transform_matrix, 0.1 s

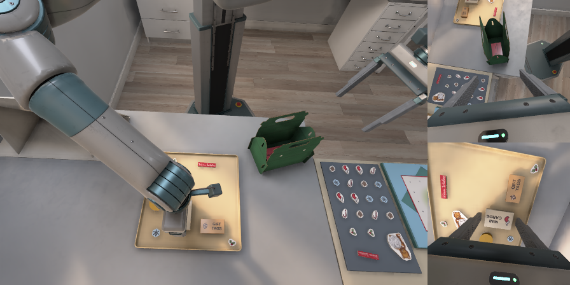R 601 -450 39, 0 0 -100, 90 -44 0, 99. L 575 95 212, -7 -41 -91, -99 17 0, 119. Base. Camera 726 -437 644, -43 24 -87, 42 91 4
right matrix: 0.440 0.898 -0.001 0.601 0.898 -0.440 0.001 -0.450 0.000 -0.002 -1.000 0.039; gripper: 0.099
left matrix: -0.156 -0.985 -0.072 0.575 -0.894 0.172 -0.415 0.095 0.421 0.000 -0.907 0.212; gripper: 0.119
base: 0.000 0.000 0.000

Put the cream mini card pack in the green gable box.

right matrix: 0.441 0.897 0.000 0.601 0.897 -0.441 0.001 -0.449 0.001 -0.001 -1.000 0.022
